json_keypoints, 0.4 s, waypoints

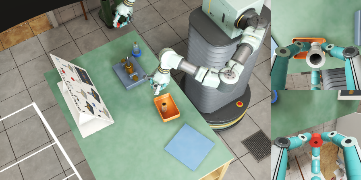R 557 -326 227, 49 -11 -87, 69 -57 46, 22, tips 0 -18 146, 17 10 146, -16 9 146. L 594 160 193, 29 -4 -96, 35 -93 14, 26, tips 0 20 146, 18 -10 146, -19 -11 146. Camera 1020 938 1603, -20 -50 -84, -87 49 -9
{"right": {"points": [498.8, -313.5, 330.7, 542.9, -314.6, 217.1, 571.6, -338.3, 236.2], "thumb": [0.0, -18.5, 146.4], "index": [17.4, 9.7, 145.9], "middle": [-15.9, 9.1, 145.9]}, "left": {"points": [559.4, 164.0, 307.7, 601.9, 138.4, 196.0, 585.9, 180.9, 189.6], "thumb": [0.0, 20.0, 146.1], "index": [17.9, -10.2, 146.1], "middle": [-19.1, -11.1, 146.1]}}

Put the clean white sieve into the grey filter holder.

{"right": {"points": [498.6, -314.3, 330.6, 548.0, -319.5, 220.5, 566.3, -334.6, 232.6], "thumb": [0.0, -8.5, 142.3], "index": [8.2, 3.0, 140.9], "middle": [-6.6, 2.5, 141.0]}, "left": {"points": [577.4, -1.5, 355.1, 605.6, -31.8, 241.4, 604.8, -1.2, 237.2], "thumb": [0.0, 14.1, 143.9], "index": [9.7, -5.4, 142.5], "middle": [-11.5, -6.6, 142.5]}}
